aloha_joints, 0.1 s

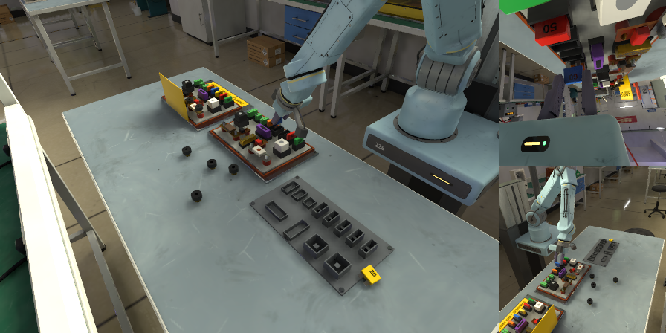R joints -12 37 -44 131 -26 9 87, 411 -244 81, 1 -51 -86, 100 1 0, 28. Torso joints 491. Base. Camera 871 320 533, -41 -64 -65, -81 58 -6
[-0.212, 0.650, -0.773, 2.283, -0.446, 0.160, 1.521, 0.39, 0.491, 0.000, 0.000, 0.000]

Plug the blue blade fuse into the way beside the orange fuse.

[-0.210, 0.676, -0.768, 2.286, -0.431, 0.132, 1.535, 0.00, 0.491, 0.000, 0.000, 0.000]
